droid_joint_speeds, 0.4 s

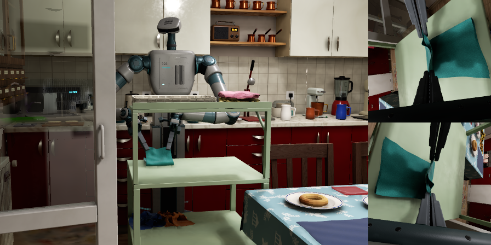R joints 9 48 -36 122 -153 50 -47, 555 -224 885, 63 36 -69, 74 0 68, 2. L joints 44 14 -86 109 3 -77 -4, 553 -104 883, 65 -31 -70, -73 0 -68, 2. Torso joints 839. Base. Camera 2793 -467 1301, -97 20 -12, 20 98 1

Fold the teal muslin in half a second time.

[-0.49, -0.11, 0.22, 0.06, -0.38, -0.27, -0.07, 1.00, -0.21, 0.01, -0.18, 0.05, -0.49, -0.04, 0.12, 1.00, 0.001, 0.000, 0.000, 0.000]
